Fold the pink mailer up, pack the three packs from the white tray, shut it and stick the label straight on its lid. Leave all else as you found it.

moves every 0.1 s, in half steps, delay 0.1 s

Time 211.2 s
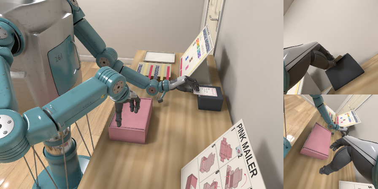C534 R489630407498600497549504587081t515499625i521594625m504594625e429587337 L572653488591540486460592506000t515459624i522448626m504447625e460621513

Le508496520
Le510496520
hold
Le510494518
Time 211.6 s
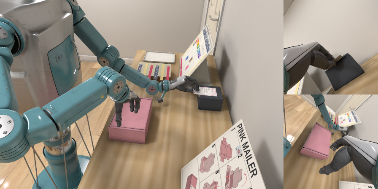C534 R489629407499600497549504587081t515499625i521594625m504594625e429587337 L572653488591540486460592506000t515459624i522448626m504447625e461621516

Le514490520
Le514490518
Le514490514
L500500500
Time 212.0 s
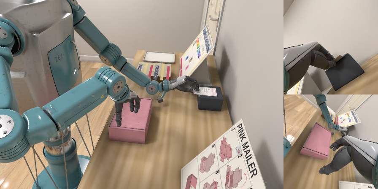C534 R489629407499600497549504587081t515499625i521594625m504594625e429587337 L572653488591540486461592506000t515459624i522448626m504447625e464619520

L500484500500500498500e498500524
L498464500500500496500t502486495m500501499e488510534
L494444500500500494500e477514540
L490430502500500494500
